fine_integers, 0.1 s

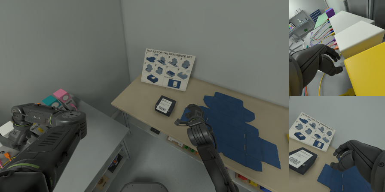R 466 -231 1015, 52 2 -85, 76 -48 45, 21, tips 13 22 104, 20 56 106, 5 57 105, -8 34 56, -18 33 50. L 350 630 922, 10 22 -97, 92 -40 0, 22, tips 11 -23 104, 20 -57 105, 6 -59 105, -8 -35 50, -18 -34 46. Base. Head 0 48. Camera 132 2 1512, 67 0 -74, 0 -100 0
46571,-23058,101536,23984,14377,6889,2147,1275,2248,10412,1959,5639,10565,497,5672,10516,-835,3420,5553,-1812,3331,4985,34977,62979,92186,-25050,-16396,-3073,2225,1064,-2286,10393,2012,-5691,10494,604,-5852,10516,-819,-3455,5014,-1836,-3368,4599,0,0,0,7,8375

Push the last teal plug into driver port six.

46577,-23099,101517,23994,14385,6888,2142,1275,2171,10469,1957,5667,10578,495,5689,10525,-838,3420,5557,-1746,3336,4911,32814,59433,94501,-25599,-15497,-3193,2108,1203,-2292,10401,1991,-5641,10508,562,-5608,10495,-822,-3539,5254,-1854,-3417,4786,2,2,-5,14,8374
